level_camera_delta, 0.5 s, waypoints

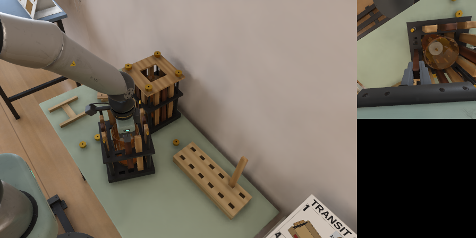R -120 725 500, 0 100 0, -27 0 96, 11. Base. Camera 985, 5 78 62, 100 -6 0

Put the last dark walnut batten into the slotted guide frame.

R500536500500500500511 B500499500
